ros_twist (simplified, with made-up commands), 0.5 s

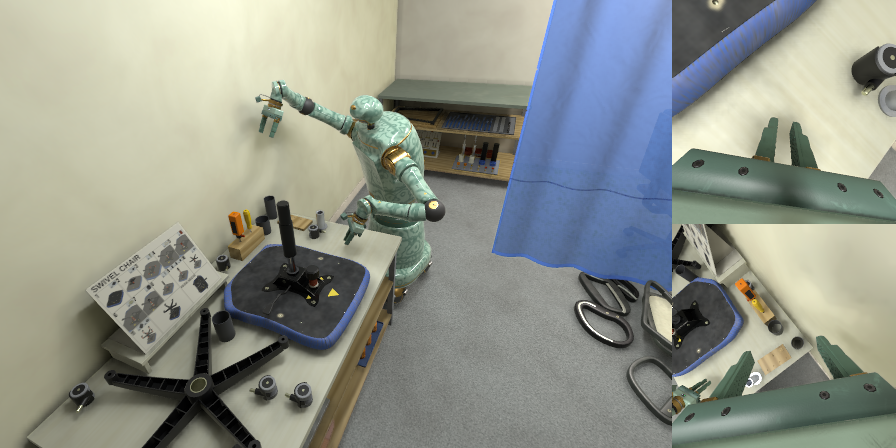R 671 -117 1124, 47 17 -87, 33 -95 0, 87. L 448 320 701, 44 -14 -89, -23 -97 4, 18. Base. Camera 945 1603 1745, -27 -78 -57, -93 36 -5

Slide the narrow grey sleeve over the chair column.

right_twist: {linear: {x: 0.049, y: 0.067, z: -0.226}, angular: {x: 0.05, y: -0.28, z: -0.15}}
right_gripper: {position: 0.087}
left_twist: {linear: {x: 0.000, y: 0.000, z: 0.000}, angular: {x: 0.00, y: 0.00, z: 0.00}}
left_gripper: {position: 0.018}
cmd_vel: {linear: {x: 0.000, y: 0.000}, angular: {z: 0.000}}
